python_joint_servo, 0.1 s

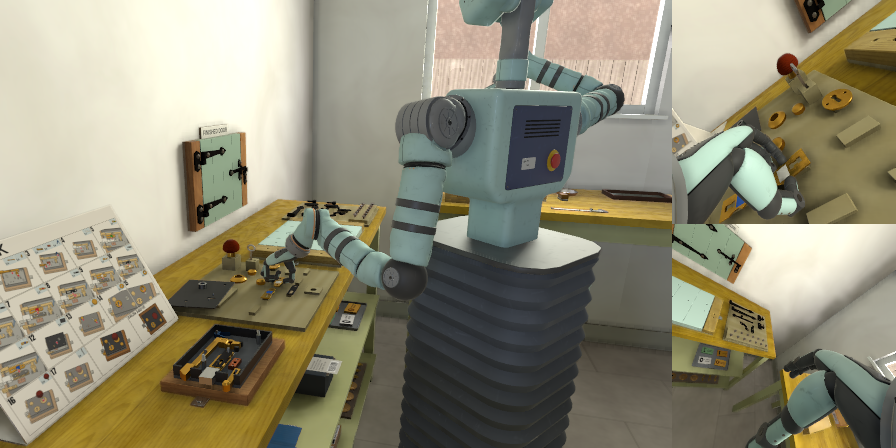R joints -13 98 42 114 122 -94 55, 366 -425 415, 0 0 -100, 100 0 0, 81, tips 13 -10 103, 18 89 104, 3 90 105. L joints -11 13 6 115 17 -89 78, 352 383 3, 11 -8 -99, -62 -78 0, 10, tips 14 -22 90, 15 -53 92, 6 -37 62. Torso joints 391. Base. Camera -632 953 478, 77 -59 -27, -60 -80 2
right.servo_j([-0.231, 1.711, 0.725, 1.993, 2.124, -1.636, 0.956])
right.gripper.move(0.081)
right.move_thumb(0.013, -0.010, 0.103)
right.move_index(0.018, 0.089, 0.104)
right.move_middle(0.003, 0.090, 0.105)
left.servo_j([-0.187, 0.227, 0.097, 2.011, 0.304, -1.551, 1.358])
left.gripper.move(0.010)
left.move_thumb(0.014, -0.022, 0.090)
left.move_index(0.015, -0.053, 0.092)
left.move_middle(0.006, -0.037, 0.062)
torso.move(0.391)
base.move(0.000, 0.000, 0.000)

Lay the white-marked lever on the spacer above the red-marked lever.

left.gripper.move(0.006)
left.move_thumb(0.015, -0.025, 0.090)
left.move_index(0.015, -0.049, 0.090)
left.move_middle(0.006, -0.037, 0.059)
